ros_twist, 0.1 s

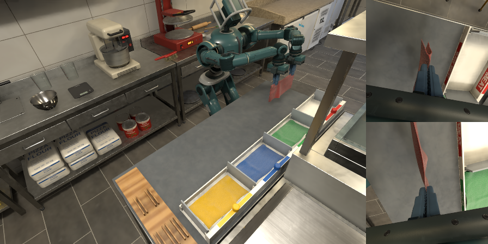R 515 -86 183, 10 -1 -99, 99 0 10, 2. L 524 85 184, 10 0 -100, 99 -1 10, 2. Base. Camera 1045 -1188 876, -62 43 -65, 63 77 -9

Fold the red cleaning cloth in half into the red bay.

right_twist: {linear: {x: 0.000, y: 0.000, z: 0.000}, angular: {x: 0.00, y: 0.00, z: 0.00}}
right_gripper: {position: 0.005}
left_twist: {linear: {x: 0.000, y: 0.000, z: 0.000}, angular: {x: 0.00, y: 0.00, z: 0.00}}
left_gripper: {position: 0.005}
cmd_vel: {linear: {x: 0.004, y: 0.085}, angular: {z: -0.01}}
